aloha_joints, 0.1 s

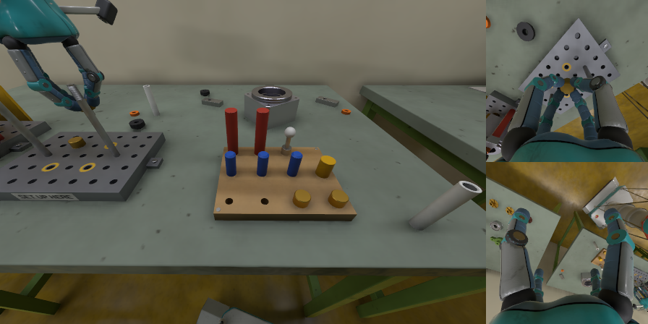R joints 95 104 -57 110 120 -115 -54, 312 -440 1196, 0 -1 -100, 0 100 -1, 126, tips 0 -73 123, 72 0 123, 0 72 123, -72 0 123. L joints 58 92 -60 133 -88 79 -17, 327 355 933, 0 0 -100, 30 -95 0, 17, tips 0 15 122, 15 0 123, 0 -15 123, -15 0 123. Torso joints 429. Base. Camera 157 26 1030, 71 23 -66, 31 -95 0
[1.015, 1.606, -1.048, 2.325, -1.538, 1.384, -0.290, 0.13, 0.000, 0.015, 0.122, 0.015, 0.000, 0.123, 0.000, -0.015, 0.123, -0.015, 0.000, 0.123, 1.658, 1.815, -0.999, 1.912, 2.099, -2.010, -0.948, 1.00, 0.000, -0.073, 0.123, 0.072, 0.000, 0.123, 0.000, 0.072, 0.123, -0.072, 0.000, 0.123, 0.429, 0.000, 0.000, 0.000]

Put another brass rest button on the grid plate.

[0.946, 1.554, -1.112, 2.313, -1.670, 1.317, -0.260, 0.01, 0.000, 0.006, 0.118, -0.001, 0.000, 0.114, 0.000, 0.001, 0.114, 0.002, 0.000, 0.114, 1.657, 1.816, -0.999, 1.913, 2.099, -2.009, -0.949, 1.00, 0.000, -0.073, 0.123, 0.072, 0.000, 0.123, 0.000, 0.072, 0.123, -0.072, 0.000, 0.123, 0.430, 0.000, 0.000, 0.000]
